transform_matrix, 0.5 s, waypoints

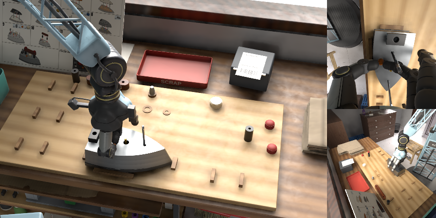R 479 -249 86, -2 0 -100, 96 -29 -2, 8, tips 0 -18 159, 30 101 174, 0 13 160, -30 101 174. Base. Camera -401 -324 1088, 71 -5 -71, -8 -100 -2
matrix: 0.289 0.957 -0.015 0.479 0.957 -0.289 0.002 -0.249 -0.002 -0.015 -1.000 0.086; gripper: 0.008; thumb: 0.000 -0.018 0.159; index: 0.030 0.101 0.174; middle: 0.000 0.013 0.160; ring: -0.030 0.101 0.174
base: 0.000 0.000 0.000

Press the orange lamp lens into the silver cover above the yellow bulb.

matrix: 0.288 0.957 -0.014 0.478 0.958 -0.288 0.002 -0.249 -0.002 -0.014 -1.000 0.084; gripper: 0.000; thumb: 0.000 -0.011 0.155; index: 0.030 0.102 0.173; middle: 0.000 0.003 0.155; ring: -0.030 0.102 0.173
